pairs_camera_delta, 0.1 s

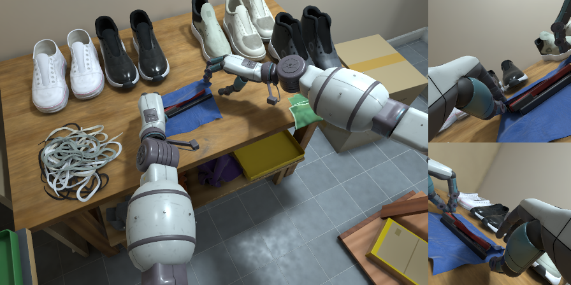R 5 -193 955, -58 28 76, -70 -65 -29, 42, tips 21 27 153, 30 89 154, 6 89 155. L -186 -103 908, -19 -11 98, 24 96 15, 0, tips 21 -51 154, 30 -66 155, 6 -60 154. Base. Camera 1495, 1 -56 -83

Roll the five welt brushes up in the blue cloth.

R: position x=-12 y=-3 z=+12 rotation rx=+1.9 ry=-1.9 rz=+0.8 grip=+1 thumb thumb_x=+0 thumb_y=+0 thumb_z=+0 index index_x=+0 index_y=+0 index_z=+0 middle middle_x=+0 middle_y=+0 middle_z=+0 | L: position x=-1 y=+0 z=+0 rotation rx=+0.0 ry=+0.0 rz=+0.0 thumb thumb_x=+1 thumb_y=-17 thumb_z=-6 index index_x=-1 index_y=+12 index_z=-5 middle middle_x=+0 middle_y=+5 middle_z=-2 | base forward=+0 left=+0 turn_left=+0.0
